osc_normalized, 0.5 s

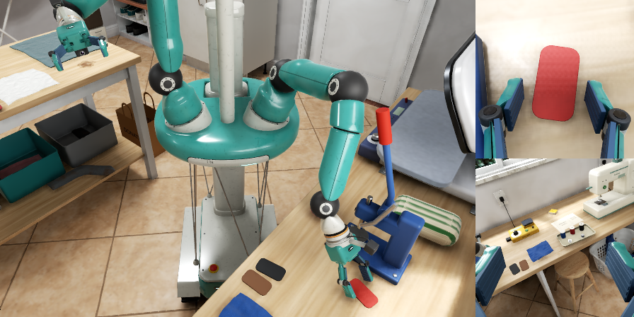R 311 -341 498, 91 39 -17, 36 -92 -15, 96. L 639 327 18, 51 39 -77, 60 -80 0, 62. Camera 1116 -3 858, -76 3 -64, 4 100 0

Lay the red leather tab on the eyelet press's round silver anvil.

[0.000, 0.000, 0.000, 0.000, 0.000, 0.000, -1.00, -0.013, -0.001, -0.026, 0.001, 0.001, -0.025, -0.29]
